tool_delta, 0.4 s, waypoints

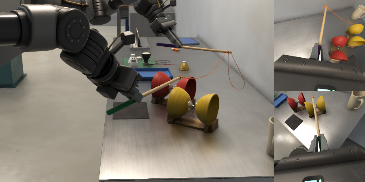R -5 286 832, 47 66 59, 78 0 -62, 10. L 161 268 1395, 61 70 -37, -52 1 -85, 10. Camera 460, 0 31 95, 100 0 0

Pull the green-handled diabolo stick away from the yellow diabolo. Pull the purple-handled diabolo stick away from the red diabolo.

R498505498499500501490 L504499504500500500490
